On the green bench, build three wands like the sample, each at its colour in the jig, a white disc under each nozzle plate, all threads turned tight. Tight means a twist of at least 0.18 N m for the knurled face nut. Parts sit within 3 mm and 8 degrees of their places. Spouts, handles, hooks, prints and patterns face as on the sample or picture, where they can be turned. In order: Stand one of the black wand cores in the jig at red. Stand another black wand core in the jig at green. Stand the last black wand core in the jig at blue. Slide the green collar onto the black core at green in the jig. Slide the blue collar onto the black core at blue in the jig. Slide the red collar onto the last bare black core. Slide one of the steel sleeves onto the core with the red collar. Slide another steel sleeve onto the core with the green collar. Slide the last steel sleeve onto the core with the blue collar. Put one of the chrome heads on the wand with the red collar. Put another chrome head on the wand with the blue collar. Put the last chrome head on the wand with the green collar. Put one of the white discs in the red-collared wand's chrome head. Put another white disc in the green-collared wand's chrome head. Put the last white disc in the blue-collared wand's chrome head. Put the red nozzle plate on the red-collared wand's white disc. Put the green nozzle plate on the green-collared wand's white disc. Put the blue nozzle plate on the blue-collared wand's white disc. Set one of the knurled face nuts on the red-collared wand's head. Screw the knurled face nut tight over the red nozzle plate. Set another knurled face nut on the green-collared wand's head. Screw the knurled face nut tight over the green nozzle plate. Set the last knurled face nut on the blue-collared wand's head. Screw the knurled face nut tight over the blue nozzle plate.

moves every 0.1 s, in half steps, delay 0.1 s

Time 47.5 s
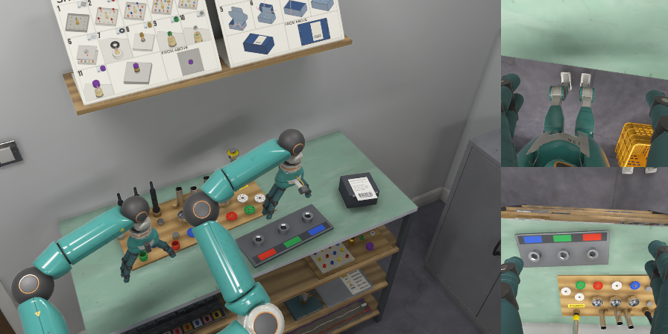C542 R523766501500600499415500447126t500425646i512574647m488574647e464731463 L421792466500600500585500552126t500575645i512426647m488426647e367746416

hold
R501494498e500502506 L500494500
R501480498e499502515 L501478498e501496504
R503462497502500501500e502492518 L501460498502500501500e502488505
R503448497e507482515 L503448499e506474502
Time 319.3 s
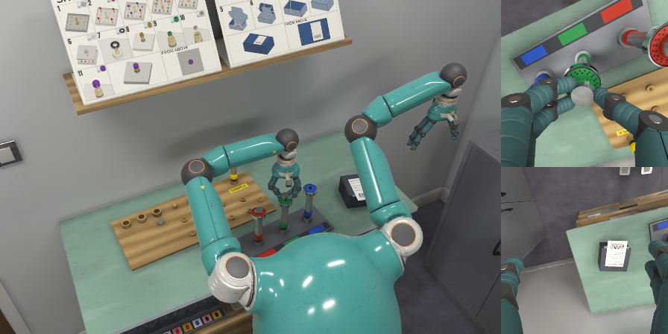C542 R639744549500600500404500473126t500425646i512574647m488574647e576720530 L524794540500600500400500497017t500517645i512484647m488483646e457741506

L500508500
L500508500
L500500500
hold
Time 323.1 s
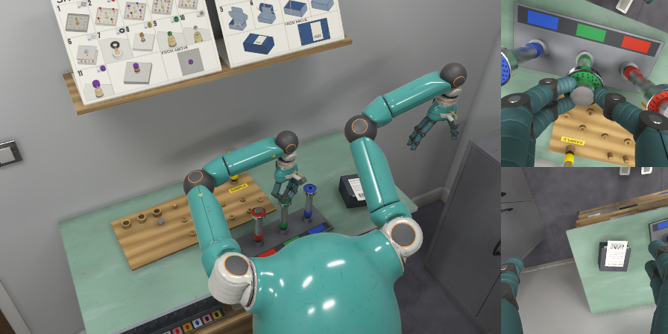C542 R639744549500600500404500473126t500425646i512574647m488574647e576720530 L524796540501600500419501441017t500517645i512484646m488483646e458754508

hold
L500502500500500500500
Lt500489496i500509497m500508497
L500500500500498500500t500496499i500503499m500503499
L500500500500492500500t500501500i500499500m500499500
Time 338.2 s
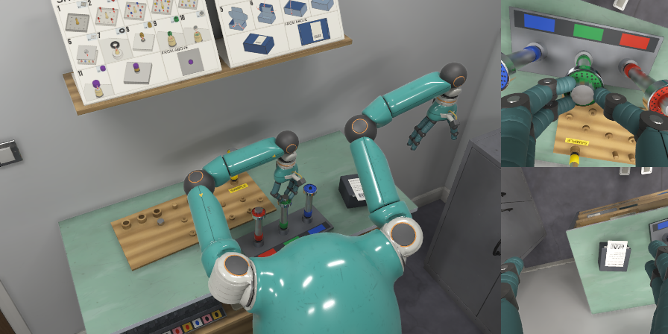C542 R639744549500600500404500473126t500425646i512574647m488574647e576720530 L524796540501600500421501439018t500518645i512483647m488483646e458754508

L500500500500492500500t500498499i500502499m500502499
L500500500500474500500t500501500i500499500m500499500
L501500498500454500500t500502500i500498500m500498500
L503500499500428500500t500503500i500497500m500497500
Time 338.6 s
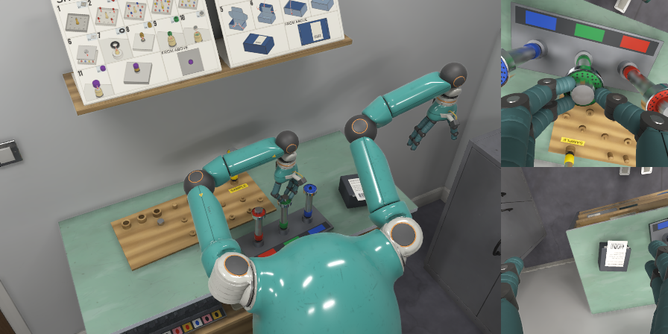C542 R639744549500600500404500473126t500425646i512574647m488574647e576720530 L524796540501600500427501432020t500519645i512482647m488482646e458754508

L502500501500406500500t500504500i500496500m500496500
L502500501500396500500i500496500
L502500501500396500500
L502500501500396500500t500502500m500498500
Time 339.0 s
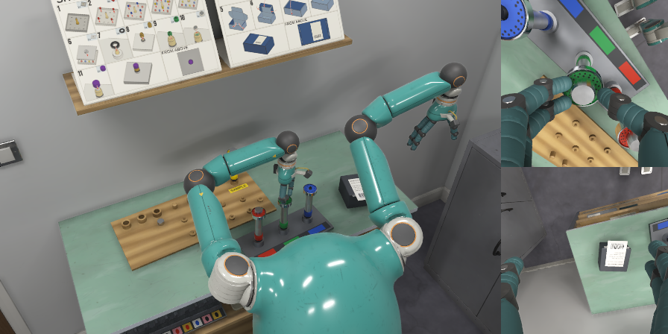C542 R639744549500600500404500473126t500425646i512574647m488574647e576720530 L525796539500600500482501402027t500523645i512478647m488478646e458752508

L502500501498396499500m500499500
L499500502498396499500e497486497
L499500502500396500500
L501498503500394500500
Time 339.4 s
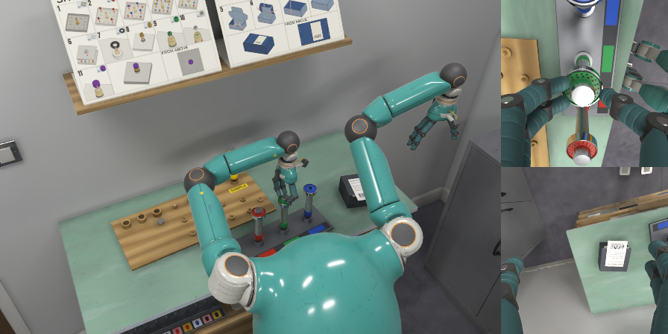C542 R639744549500600500404500473126t500425646i512574647m488574647e576720530 L525796540501600500548500412030t500524645i512477647m488477646e458750508

L502500501500394500500
L499500502500396500500
L499500502500396500500
L499500502498394499500
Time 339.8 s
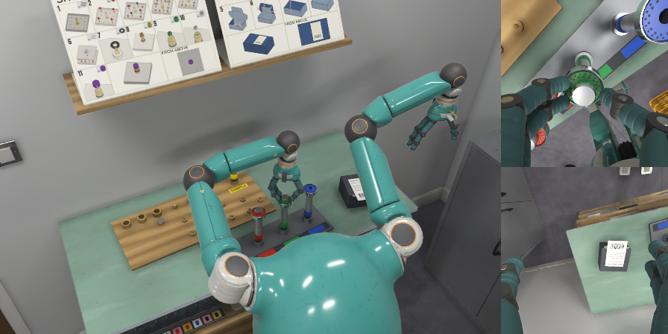C542 R639744549500600500404500473126t500425646i512574647m488574647e576720530 L525796540501600501598500481031t500525645i512477647m488477646e458748508

L499500502498396499500
L499500502500396500500
L497500501500394500500
L497500501500396500500
